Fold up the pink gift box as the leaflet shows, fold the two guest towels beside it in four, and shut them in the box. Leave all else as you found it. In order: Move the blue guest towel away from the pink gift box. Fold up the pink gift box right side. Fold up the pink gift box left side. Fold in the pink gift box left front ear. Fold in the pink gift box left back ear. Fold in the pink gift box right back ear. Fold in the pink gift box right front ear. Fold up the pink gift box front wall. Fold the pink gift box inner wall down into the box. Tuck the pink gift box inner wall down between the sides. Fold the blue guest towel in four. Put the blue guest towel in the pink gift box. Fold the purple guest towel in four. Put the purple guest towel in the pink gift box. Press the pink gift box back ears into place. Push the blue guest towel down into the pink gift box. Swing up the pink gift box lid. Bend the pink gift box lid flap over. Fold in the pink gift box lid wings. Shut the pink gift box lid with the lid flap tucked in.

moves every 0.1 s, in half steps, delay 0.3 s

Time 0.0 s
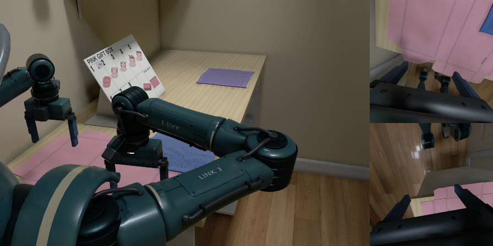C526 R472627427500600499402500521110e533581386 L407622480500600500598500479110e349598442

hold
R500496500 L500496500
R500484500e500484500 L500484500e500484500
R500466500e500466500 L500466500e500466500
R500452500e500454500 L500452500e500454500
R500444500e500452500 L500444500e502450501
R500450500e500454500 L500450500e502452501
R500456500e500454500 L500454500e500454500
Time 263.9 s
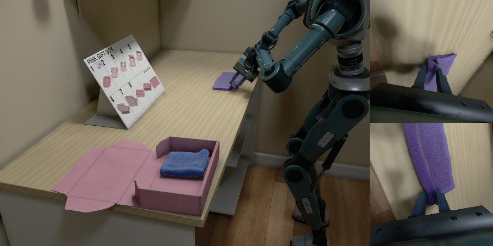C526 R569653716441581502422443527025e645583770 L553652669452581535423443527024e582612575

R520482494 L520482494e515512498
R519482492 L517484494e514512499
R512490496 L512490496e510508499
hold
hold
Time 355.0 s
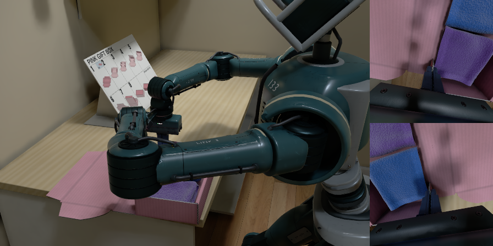C526 R480649506500600500403500524002e530596562 L467648455500600501597500477002e478581381

hold
R501500498502504504514 L500498500500500500508
R505500499505508508500 L500500500500500500500
R508498498505512510516 L498488499504498500508
R509498496504516512500 L496468495511494497500
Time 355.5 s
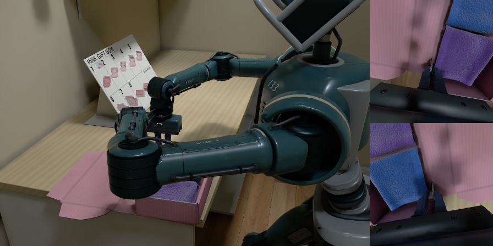C526 R480649506499600501403499525025e529596562 L467648454500600500597500477012e478581381

R510498495504516512513 L492452493516492496500
R510498495506516513500 L492448490519490495500
R509500493507514511514 L489460484521488492508
R509500493505514510500 L483482474524484487500
R508502491505514510514 L478500466526482480505
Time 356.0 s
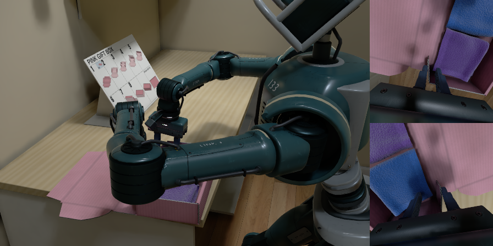C526 R483648505489599506408488537052e530595563 L466640453502599510598500482020e481579374

R508502491506516513500 L478506463527480479500
R508504491506516513513 L478506463527480482506
R508504491504514512500 L478504463527480482500
R506504490505514510508 L478506463527480482506
R506504490505514510500 L477506465527480482500
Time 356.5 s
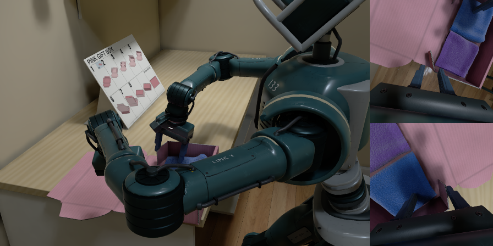C526 R485649503480597514416476548083e529596562 L461638445513593534599487497039e489584360

R504504489507516511500 L480510472525482478505
R504506489506516513500 L485516486524486472500
R503508490505512510500 L489524498521488468505
R500508496505506508500 L491526504521490468500
R499510497505502508503 L492526502521490468505
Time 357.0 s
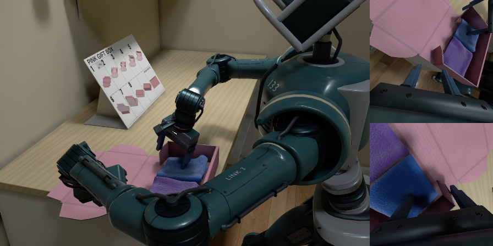C526 R486649501472593523426464557091e527597558 L455640437523578558594467508050e496589352

R498512499505500508500 L492526502520490467500
L492526502520490467505e486524520
L491526504521492468500e487530522
R498516499501500503500 L489526503521490468505e490548524
L490526501520490467500e497558524
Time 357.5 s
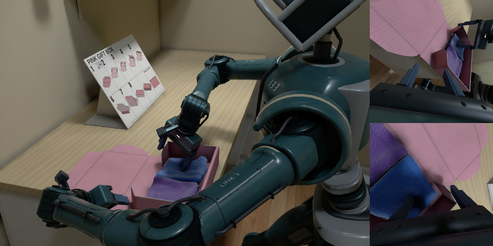C526 R487649500467591527429458557092e525597557 L453647438537557574580440506065e493596356

L490526501520490467505e500562528
L491526504521490468500e502564532
L493520503517492475500e503552525
L496512500
hold
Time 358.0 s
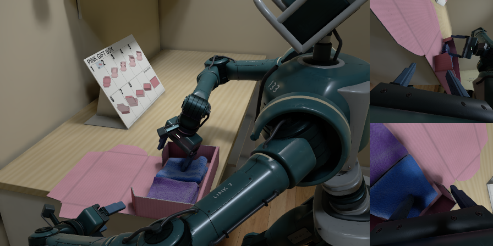C526 R487649500467591527429458557092e525597557 L451653438543530585559419499075e492610363

hold
L500500500
hold
hold
hold
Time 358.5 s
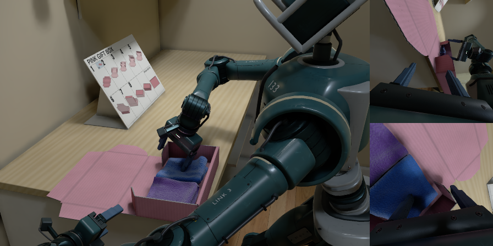C526 R487649500467591527429458557092e525597557 L451655438543524587555416497075e492614365

hold
L497502501
hold
L498502499
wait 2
L505504519503500502503
R500516500 L512506538507500504504e509522505
R501516498 L516508547509500505500e515530507
R501516498502500501497 L515508544509498505503e515532507
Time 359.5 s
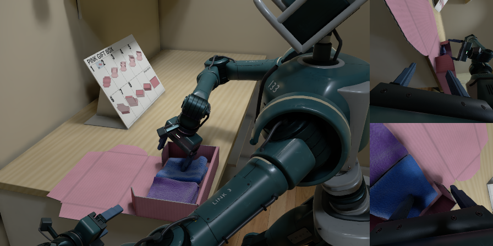C526 R487649500467591527429458557092e525597557 L450655438543524587555416497076e492614365

L515508544509498505500e514532508
R498516499 L515506542508498507500e514530508
L511502528507500509500e511522504
L508500510505500508500e511512497
L504498500505500508500
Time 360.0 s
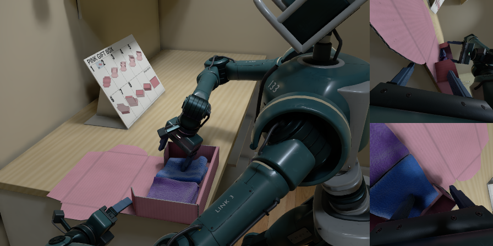C526 R487650500467591527429458556088e525597556 L455657450541520589559420491082e496622367

L504496498504500509494
L503494499504500512500
L500492500507498516496
L500490500509500517500
L499490502509500517497
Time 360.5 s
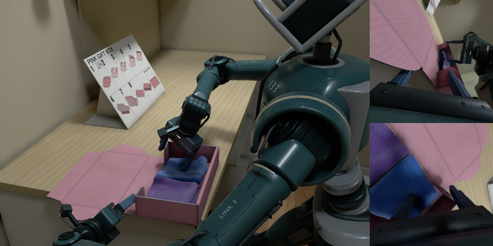C526 R487650500467591527429458556087e525597556 L457656452539519590565425488076e498624366

L499490502509500517500
L499488502509500517496
L497486501509502517500
L499486502510502515500
L498490503505500510500
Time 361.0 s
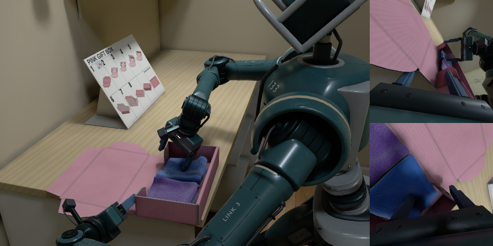C526 R487650500467591527429458556087e525597556 L457653452535519592576437484066e500624364

L499494502
hold
hold
L500494500505502508497
L502490501505502515494
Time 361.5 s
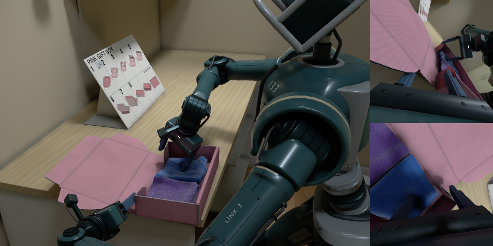C526 R487650500467591527429458556087e525597556 L456652452534518592581445481066e500624363

L502488501506502517500
L502488501506502517497
L502488501506502517500
L502486501506500517497
L502486501508500519500
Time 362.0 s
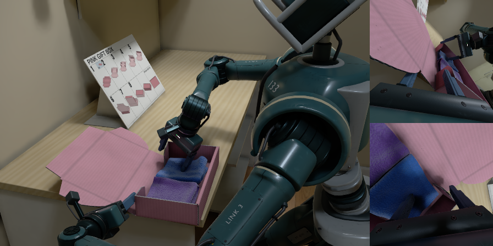C526 R487650500467591527429458556087e525597556 L457650452533518593586453479057e501624362

L502490501507502516500e501494494
L500494500504502509500
R499516502 L499496502
hold
hold
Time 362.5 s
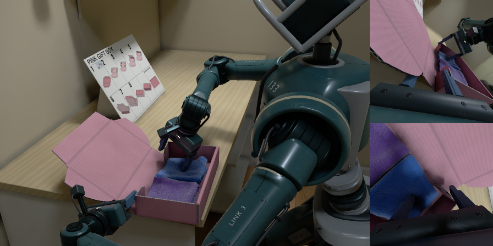C526 R487650499467591527429458556088e525597556 L457647452531517594591467476054e502623360

hold
L494490499499502495497
L486480496496502488495
L481474493495504485500
L479474492493504484497
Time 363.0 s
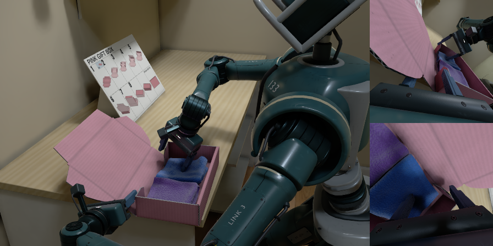C526 R487650499467591527429458556088e525597556 L457647452531517593591467476054e502623360

L481472493493502484500
L481472493495502485497
L482474491495504485500
L481476493494504487496
L483476494485508493500
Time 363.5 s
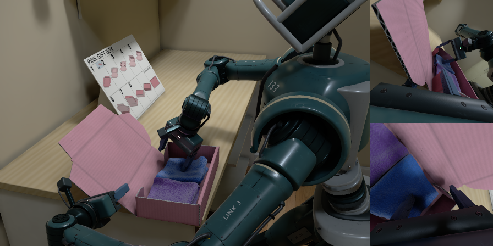C526 R487650499467591526429458557088e525597556 L453640451536517592585454475044e497620363

L485474493477512500495
L485472493472516504500
L486474492474516505496
L485474493474518505500
L487476495474516505497
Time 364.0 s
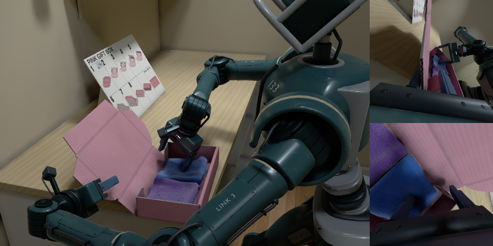C526 R487650499467591526429458557088e525597556 L448633449544527586580445476036e490614368

L489478496475514506500
L491480495479512508496
L495480497480510509500
L496482495480510509496e486464512
L495480497480510509500
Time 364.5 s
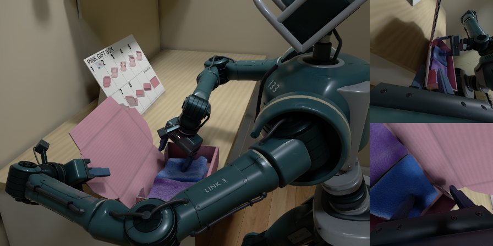C526 R487650499467591526429458557088e525597556 L445626447553548570580444478026e483605376

L495480497479512511496
L499482497481512512500
L502484497482512515496
L505484496484512516500
L504484498484510516500
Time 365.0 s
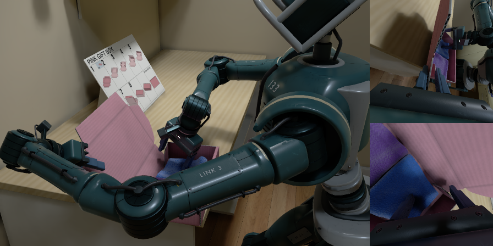C526 R487650499467591526429458557088e525597556 L444621446554565554583448480018e480596380

L503490499489506510500
hold
hold
hold
L499502497501500503500
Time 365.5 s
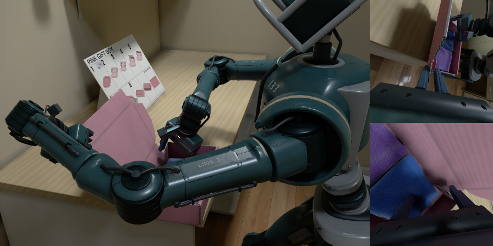C526 R487650499467591526429458557088e525597556 L445618446549577541587455480015e479592381

L500504493501500505497
L499504490503500507500
L499504490503500507500
hold
hold
hold
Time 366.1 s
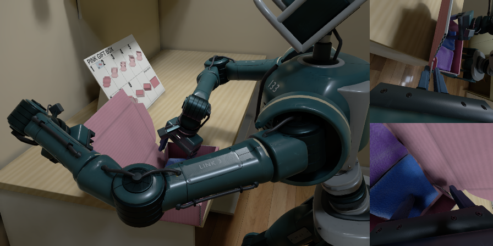C526 R487650499467591526429458557088e525597556 L445618444546578543589459480012e480593377

L498500499500500500488
hold
hold
hold
hold
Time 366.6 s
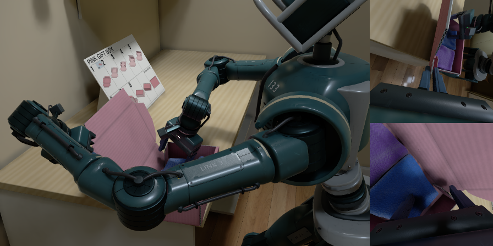C526 R487650499467591526429458557088e525597556 L445618444545579543589460479003e480593377

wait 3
R503496499
R509478496503502502495
R512464491e490466494
R513456489502500501492e488446493
R513454489e490436494
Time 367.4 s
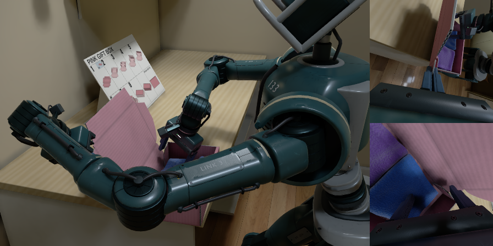C526 R488648499467591527430458557088e525596556 L445618443545578543589460479002e480593377

R514456492498498499494e498442499 Le502498497
R515454507488492497500e520460528 L506498501501500505500
R515454521476484493494 L512496500501500510500
R517458529471480490500 L515496498503500511500
R515458530470478491494 L516494496503502511500
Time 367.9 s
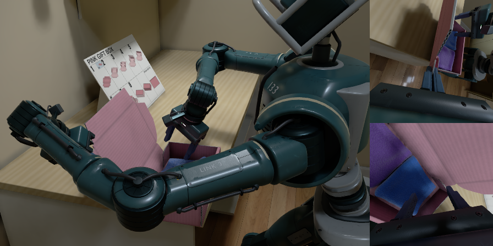C526 R491636497467591524428459556074e525583557 L446618444544579543590461479002e480592376

R515458530470480491500 L517494494503500514500
R516458531471480490494 L521492496504500516500
R517458529471480490500 L522492495503500518500
R515456530470480491495 L522492495503500518500
R504452535474480493500 L522494495502500515500
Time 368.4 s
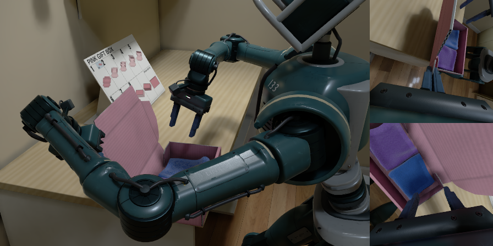C526 R496625505473596493416480550055e542583575 L450616443535582545593472479002e484592369

R494448541478480494495 L522496495502502515500
R489446542481480496500 L522498495502502515500
R486446543481482496495 L522496495502502515500
R488446544480482498500 L522496495502500515500
R487450541480482498500 L519498495502500515500
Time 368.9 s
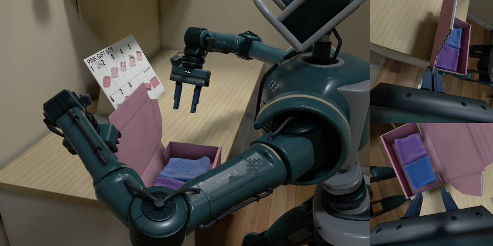C526 R496611514483593467407496536045e554584584 L456615441523585548596486478002e489592360

R477470531487488499500 L519500495502500513500
R466492517493494500496 L516498496502502513500
R461504511496498502500 L511500497
R461504511498498503500
R461504511496498502500 L500500500499500502500
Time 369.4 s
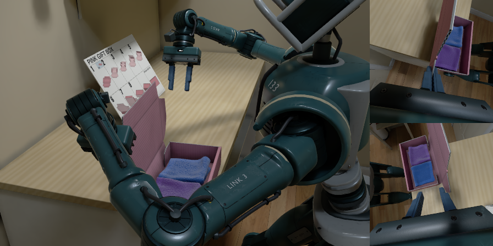C526 R491602523489587453403501525036e555584584 L461614440513585550597498477002e495592354

R464506509496498502500 L500500500
R477504507
R491500504500500500497
R500500500500500500500
hold
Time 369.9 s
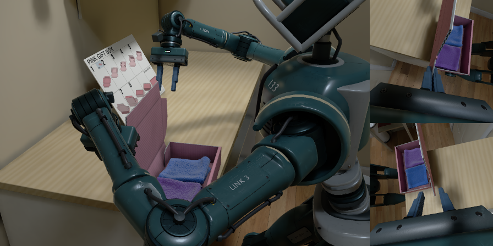C526 R482603526488586450403500523036e551585582 L462614440512585550597500477002e495592353

hold
hold
R498492492488500504500
R495486481475500506500
R496484476467500508500
R494484475465500507497
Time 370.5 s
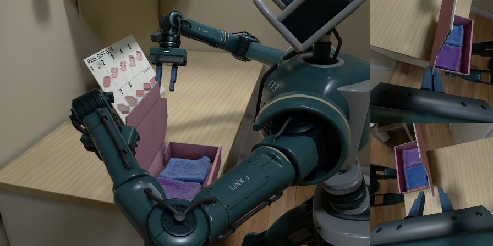C526 R482603525488585449403500523033e551585582 L462614440512585550597500477002e495592353

R495484478465500507500
R493484477468500506500
R496486476468500506500e516526505
R494486475467500508500e512526503
R496486476465500507500
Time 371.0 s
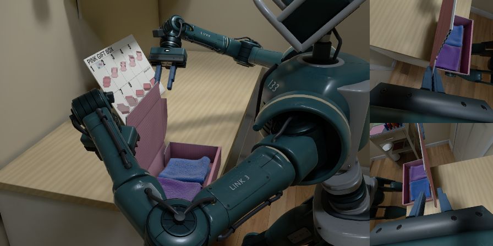C526 R481598520483566427403500523030e554593583 L462614440512585550597500477002e495592353

R495486478468500506493
R495494478481500505500
R496504476492500502494
R494510475
R496512476500500500496
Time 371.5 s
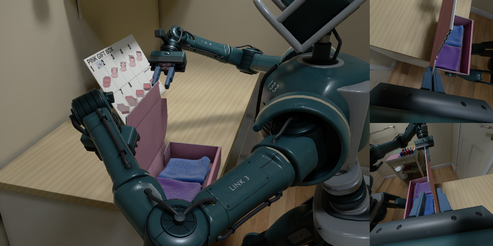C526 R479595513480542412403501523023e556599583 L462614440512585550597500477002e495592353

R496510476
R496510479
R497506486
hold
hold
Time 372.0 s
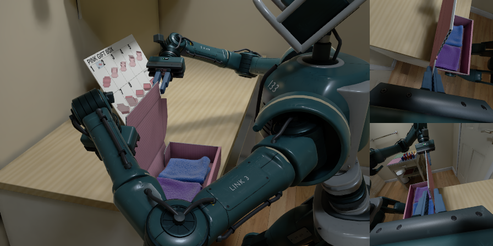C526 R478597507480541411403501523014e554601581 L462614440512585550597500477002e495592353

R499500502500500500486
hold
R500500500
hold
hold
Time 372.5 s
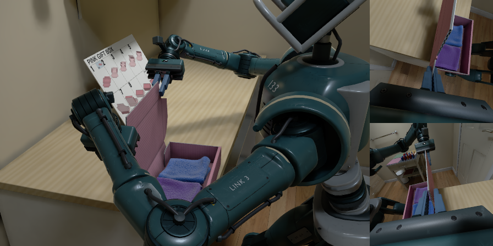C526 R477598506479541411403501523005e554601581 L462614440512585550597500477002e495592353

hold
R503500499503500514500
R505500499507500527500
R507500500509502536500
R505500499509500536500
